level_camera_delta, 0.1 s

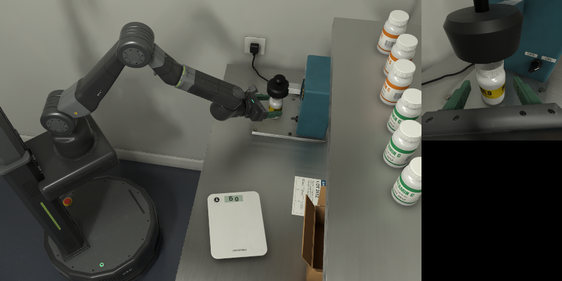R 192 1207 1053, 81 43 39, 43 0 -90, 78. Camera 1278, -2 80 60, 100 3 0

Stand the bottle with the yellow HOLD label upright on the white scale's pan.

R520510510500500500500
